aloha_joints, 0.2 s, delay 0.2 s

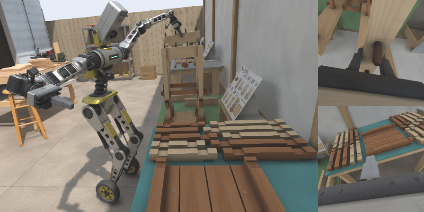R joints -12 79 46 42 -61 72 -68, 386 -739 634, 92 12 -37, 13 -99 2, 0. L joints -15 128 5 46 -54 80 -19, 421 662 785, 39 23 -89, -25 96 14, 38. Torso joints 398. Base. Camera 931 -1254 855, -36 87 -35, 93 35 -8
[-0.259, 2.240, 0.095, 0.795, -0.942, 1.391, -0.335, 0.34, -0.207, 1.376, 0.800, 0.740, -1.072, 1.258, -1.190, 0.00, 0.398, 0.000, 0.000, 0.000]

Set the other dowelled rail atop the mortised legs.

[-0.238, 2.229, 0.081, 0.824, -0.953, 1.376, -0.326, 0.01, -0.206, 1.376, 0.798, 0.737, -1.070, 1.259, -1.192, 0.00, 0.398, 0.000, 0.000, 0.000]
